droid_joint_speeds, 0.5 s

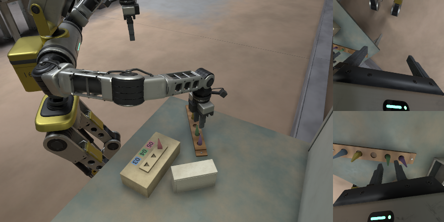R joints 100 38 -116 70 -75 74 15, 548 -276 91, 0 0 -100, 23 -97 0, 31. L joints 127 32 -90 108 -54 98 -101, 330 89 343, 0 0 -100, 0 100 0, 110. Torso joints 407. Base. Camera 306 -907 728, 13 75 -65, 98 -19 -2

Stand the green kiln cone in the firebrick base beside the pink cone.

[-0.22, -0.05, -0.02, -0.09, -0.06, -0.19, -0.02, 0.71, 0.00, 0.00, 0.00, 0.00, 0.00, 0.00, 0.00, 0.00, 0.000, 0.000, 0.000, 0.000]
